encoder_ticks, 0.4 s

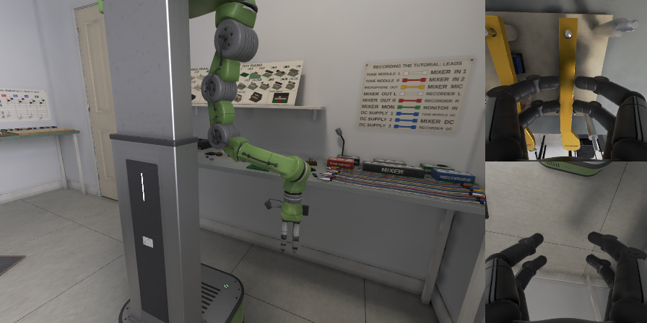R joints 101 -28 24 85 150 98 37, 36 -434 660, 0 0 -100, 98 22 0, 60, tips 18 -38 147, 18 38 147, -18 38 147, -18 -38 147. L joints 30 15 52 21 146 106 -155, 527 455 815, 0 0 -100, -2 -100 0, 17, tips 19 17 130, 18 -15 130, -18 -15 130, -18 17 131. Torso joints 726. Base. Camera -652 -575 1107, 88 41 -24, 43 -90 2
3197,1732,2316,3021,3760,3159,2466,60,18,-38,147,18,38,147,-18,38,147,-18,-38,147,2389,2216,2638,2289,3713,3256,288,17,19,17,130,18,-15,130,-18,-15,130,-18,17,131,726,0,0,2048

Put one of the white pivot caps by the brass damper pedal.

3197,1732,2316,3021,3759,3159,2466,60,18,-39,147,18,38,147,-18,38,147,-18,-38,147,2389,2217,2636,2288,3714,3255,288,23,19,19,130,18,-19,130,-18,-19,130,-18,20,131,726,0,0,2048
